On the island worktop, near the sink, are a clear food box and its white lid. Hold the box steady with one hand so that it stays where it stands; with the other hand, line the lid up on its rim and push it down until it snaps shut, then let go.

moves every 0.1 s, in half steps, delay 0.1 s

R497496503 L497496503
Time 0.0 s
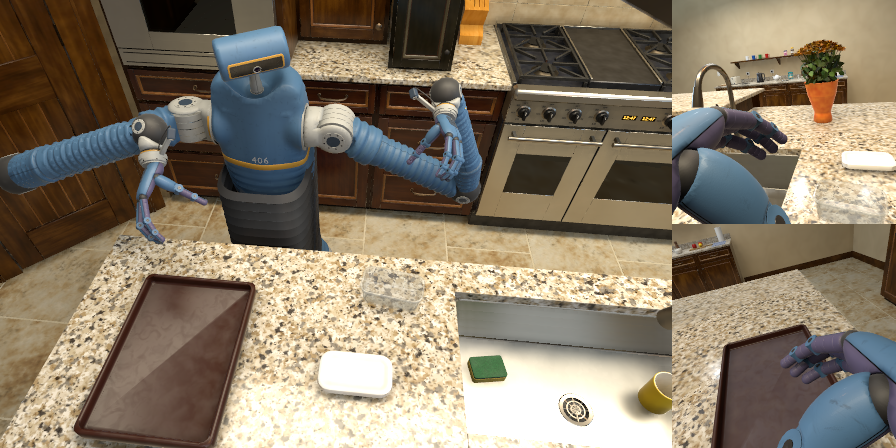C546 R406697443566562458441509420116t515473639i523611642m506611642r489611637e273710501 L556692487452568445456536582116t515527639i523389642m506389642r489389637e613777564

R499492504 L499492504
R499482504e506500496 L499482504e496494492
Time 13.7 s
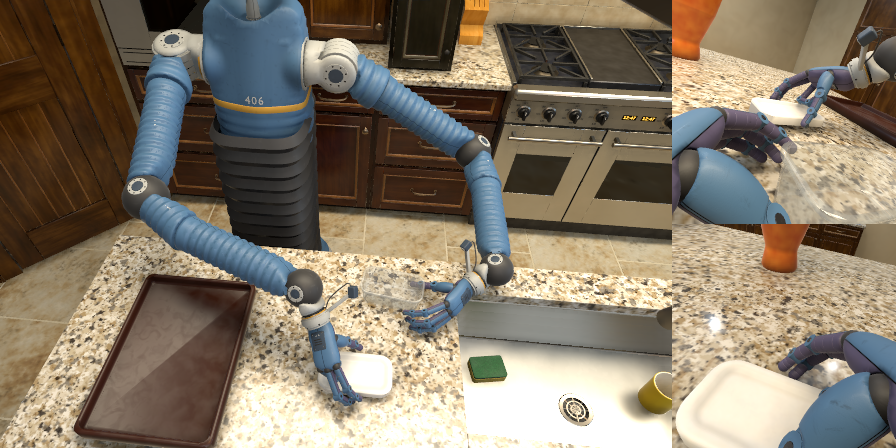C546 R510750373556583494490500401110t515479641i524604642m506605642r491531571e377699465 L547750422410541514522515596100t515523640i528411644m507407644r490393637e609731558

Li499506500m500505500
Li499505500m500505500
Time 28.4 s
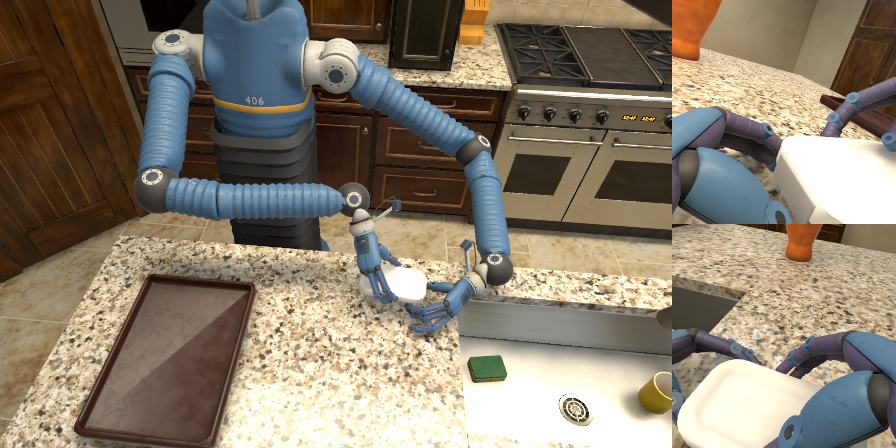C546 R536739431556582492480504402093t515489644i524597642m506598642r491536558e386691464 L547750422410541514522515596073t515525639i524435643m507439643r490393637e609732558

Rt502516503i499492500m500491499 Lt500499501i500501500m500501500
R497500501t499500500i500500501m500500501 Lt500499500i500501500m500501500
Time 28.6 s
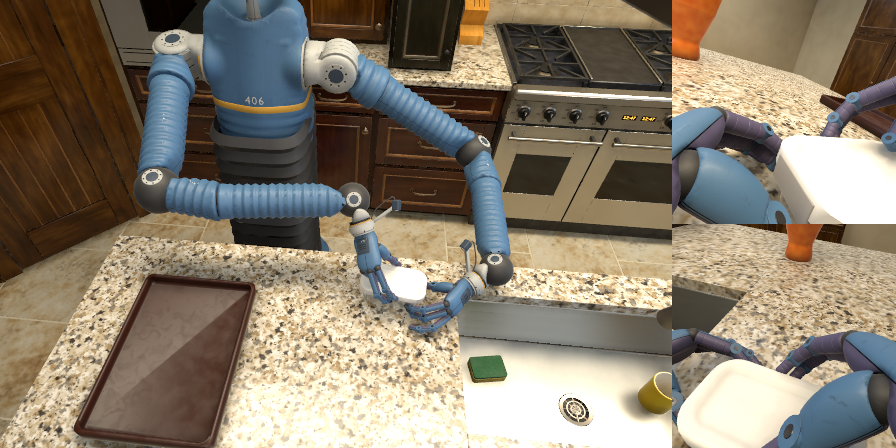C546 R536739430556582492480504402094t516489644i524597642m506597642r491536558e386691464 L547750422410541514522515596073t515525639i524435643m507439643r490393637e609732558

Rt499500499i500501500m500501500e509514503 Lt500501500i500499500m500499500r500499500
Rt499499498m500501500
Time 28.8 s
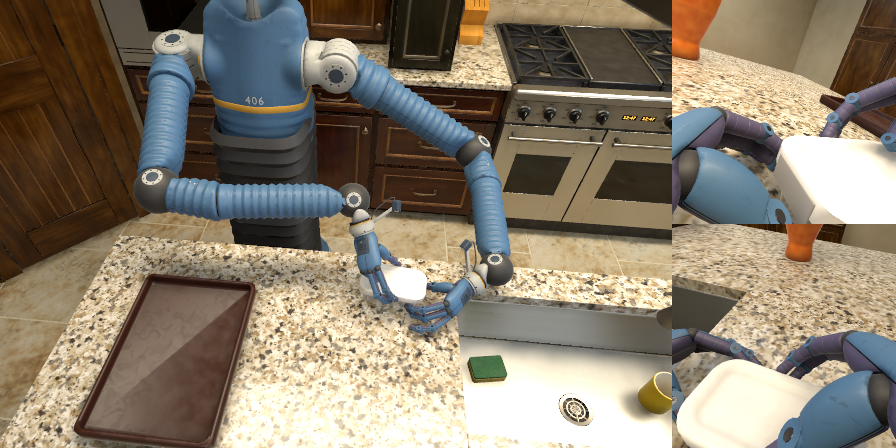C546 R536739430556582492480504402096t515487643i523598643m506598642r491536558e386691464 L547750422410541514522515596074t515526639i524435643m507439643r490393637e609732558

R499498504t500499498i500501499 L499494504t500501500i500498500m500498500r500498500
Rt500499499i500501500m500501500 L500494506t500501499i500498500m500498500r500498500
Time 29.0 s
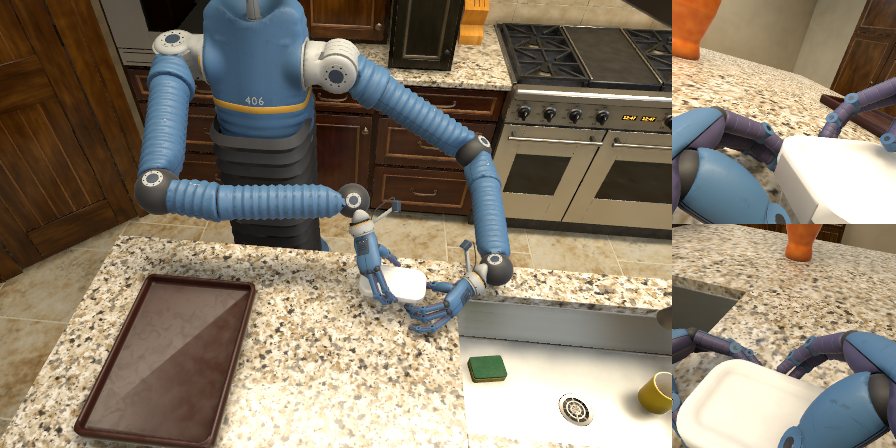C546 R536739430556582492480504402097t515487642i523599642m506599642r491536558e386693464 L547750422410541514522515596076t515526639i524434643m507438643r490392637e609732558

Rt500496499i500505500m500505500r500500501 L500496506t500504499i500495500m500495500r500496500
Rt500493499i500508500m500508500r500498506 L499496508t500502499i500490499m500489499
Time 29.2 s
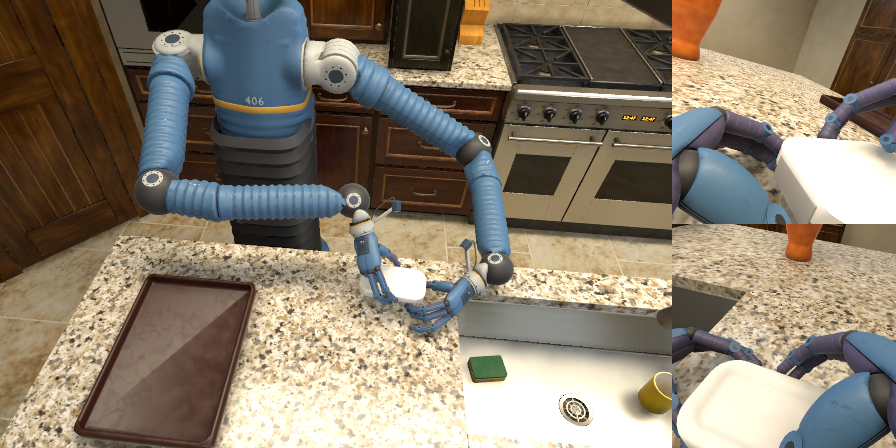C546 R536739430556582492480504402100t515485642i523601642m506601642r491536558e386693464 L547750422410541514522515596079t515528638i524432643m507435643r489390638e609731559

R497482503t501491499i500510500m500510500r500496508 L510494508t500501500i499485499m500485499
R492454504t501492498r500497508 L529488502t500499500i499482499m499484499
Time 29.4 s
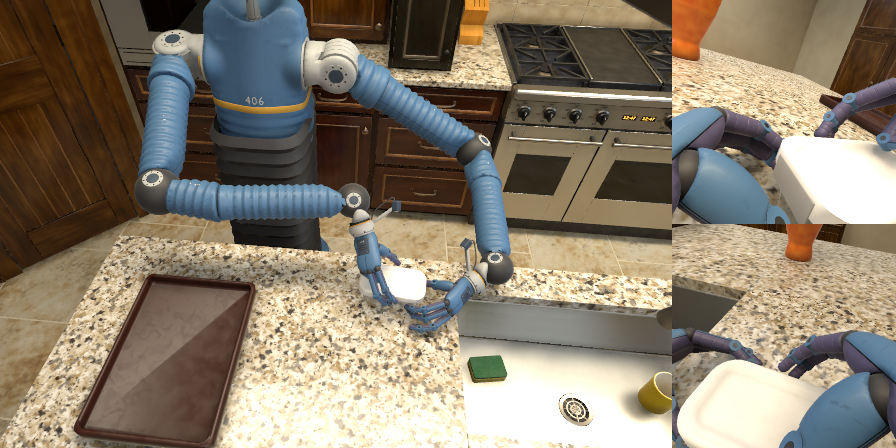C546 R536739430556582492480504402110t515481641i523606642m506606642r491534562e386693464 L548750423410541514522515596087t515529638i524426643m507429643r489389638e609731559

R488426504t500494498r500498506 L545478499t500498501i499481500m499482500e503490491
R483408505 L552466497i500480500m500480500e508482490
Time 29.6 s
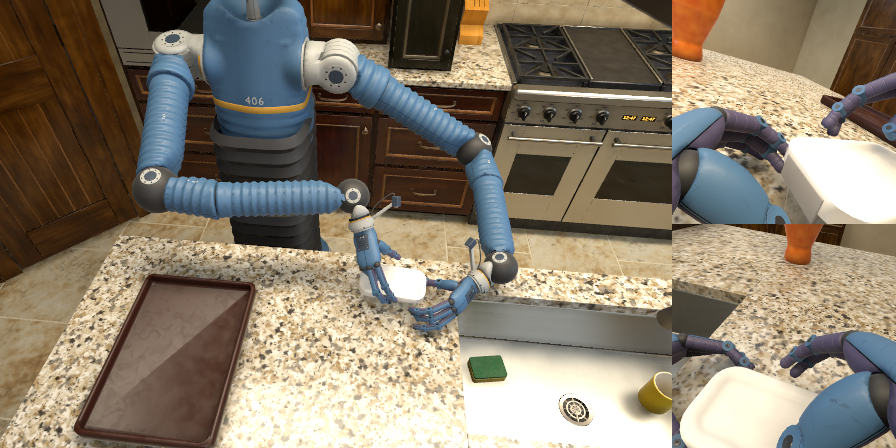C546 R535732431556582492480504402116t515475639i524611642m506611642r491532568e385688464 L553748422410541514522515596101t515528638i523410643m506415642r489388638e610730559

R481406506r500500502 L545450499i500481500m500477500e510476491
R479412505r500500501e492428493 L532436501i500486499m500481499e512472489
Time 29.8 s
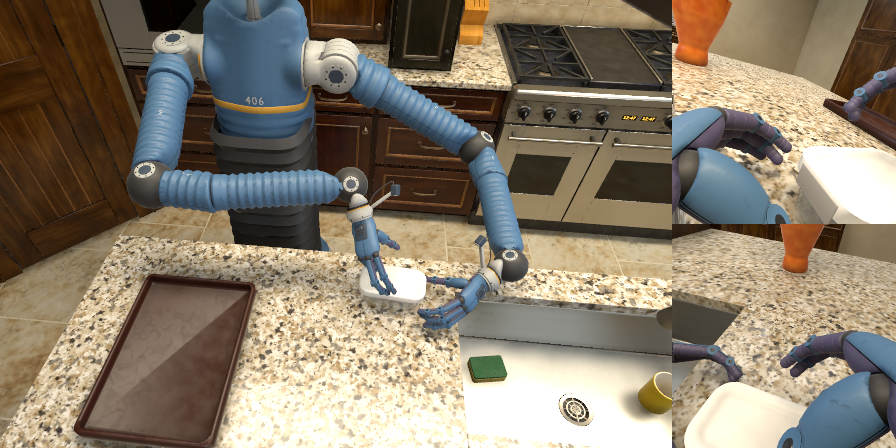C546 R533722431556582492480504402116t515473639i524611642m506611642r491531570e383683463 L558744422410541514522515596114t515527639i523397643m506400643r489388638e612727559

R481428506e494420494 L521430501e513470492
R485444505e499442497 L516436502m500496500e512474491
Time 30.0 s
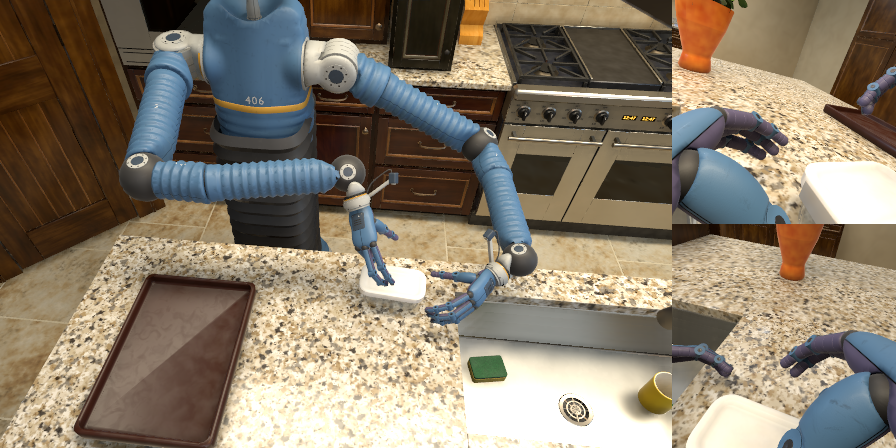C546 R531714431556582491480504402116t515473639i524611642m506611642r491531570e381674462 L561737422410541514522515596116t515527639i523390642m506390642r489388638e613723559

R492466506 L512446502i500499500
R497482503 L509458503
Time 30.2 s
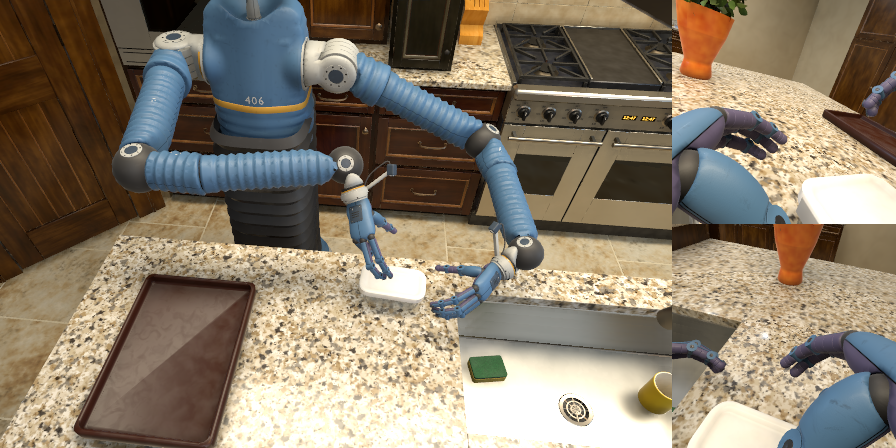C546 R530711432556582492480504402116t515473639i523611642m506611642r491531570e381672462 L562733422410541514522515596116t515527639i523389642m506389642r489388638e614721559

R497492501 L506472502
L501486503
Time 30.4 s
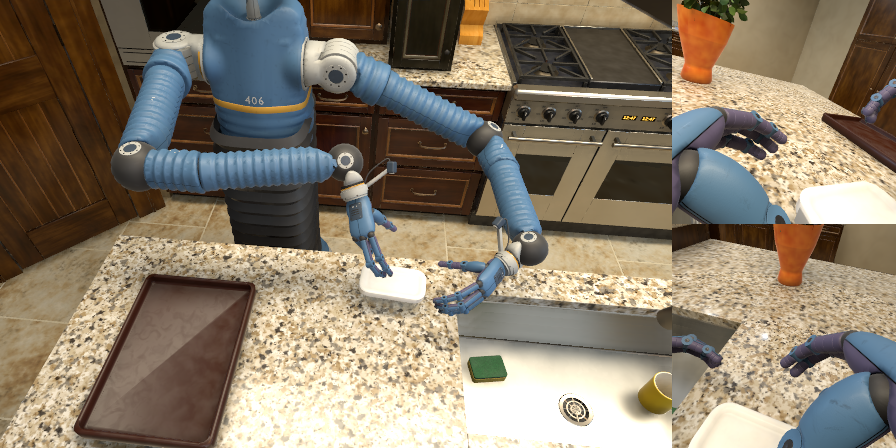C546 R530710432556582492480504402116t515473639i523611642m506611642r491531570e381670462 L563729422410541514522515596116t515527639i523389642m506389642r489388638e615719559

hold
hold
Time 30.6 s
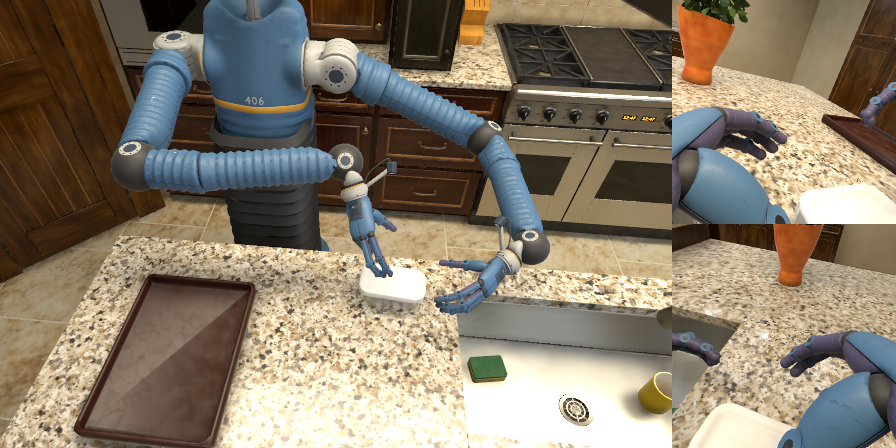C546 R530710432556582492480504402116t515473639i523611642m506611642r491531570e381670462 L563729422410541514522515596116t515527639i523389642m506389642r489388638e615719559

hold
hold
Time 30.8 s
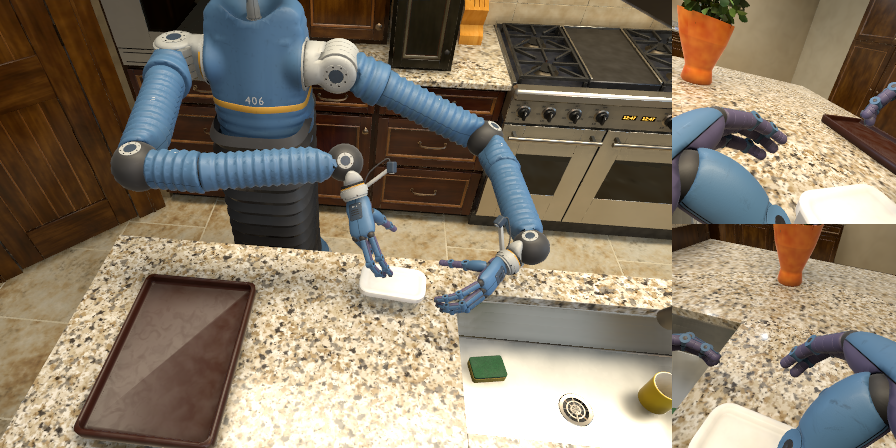C546 R530710432556582492480504402116t515473639i523611642m506611642r491531570e381670462 L563728422410541514522515596116t515527639i523389642m506389642r489388638e615719559

hold
hold
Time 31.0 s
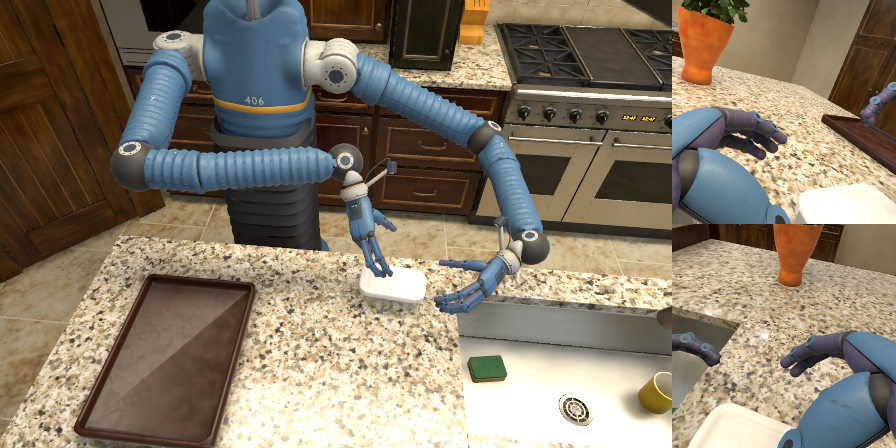C546 R530710432556582492480504402116t515473639i523611642m506611642r491531570e381670462 L563729422410541514522515596116t515527639i523389642m506389642r489388638e615719559

hold
hold
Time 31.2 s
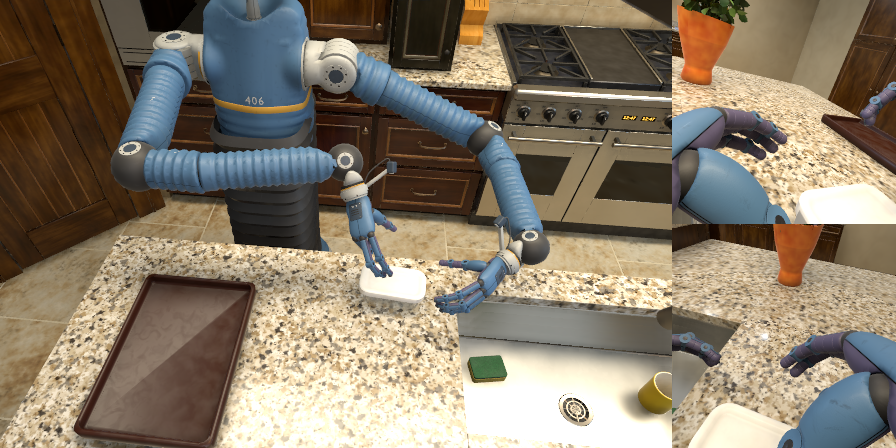C546 R530710432556582492480504402116t515473639i523611642m506611642r491531570e381670462 L563729422410541514522515596116t515527639i523389642m506389642r489388638e615719559

done
